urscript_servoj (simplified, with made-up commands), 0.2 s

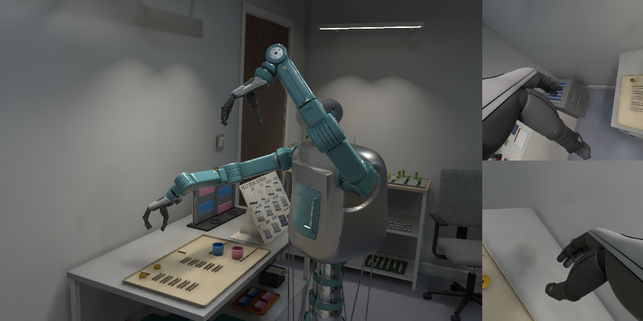R joints 73 24 -67 64 29 -75 68, 677 -245 146, 6 -2 -100, 87 -48 6, 42, tips 15 18 124, 21 76 125, 4 75 125. L joints 131 26 -63 70 79 -115 42, 478 184 624, 0 0 -100, -100 0 0, 96, tips 15 12 123, 21 -106 124, 4 -106 125. Torso joints 349. Base. Camera 950 1436 750, -35 -92 -18, -94 35 4
right: servoj([1.2820, 0.4241, -1.1635, 1.1127, 0.5094, -1.3134, 1.1816])
right: rq_move(143)
right: set_thumb([0.015, 0.018, 0.124])
right: set_index([0.021, 0.076, 0.125])
right: set_middle([0.004, 0.075, 0.125])
left: servoj([2.2919, 0.4477, -1.0922, 1.2268, 1.3842, -2.0077, 0.7337])
left: rq_move(0)
left: set_thumb([0.015, 0.012, 0.123])
left: set_index([0.021, -0.106, 0.124])
left: set_middle([0.004, -0.106, 0.125])
set_torso([0.349])
set_base([0.000, 0.000, 0.0000])

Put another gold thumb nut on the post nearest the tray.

right: servoj([1.2306, 0.3727, -1.1886, 1.0612, 0.5170, -1.1206, 1.0432])
right: rq_move(144)
right: set_thumb([0.015, 0.019, 0.124])
right: set_index([0.022, 0.075, 0.125])
right: set_middle([0.004, 0.076, 0.125])
set_base([0.000, 0.000, -0.0001])
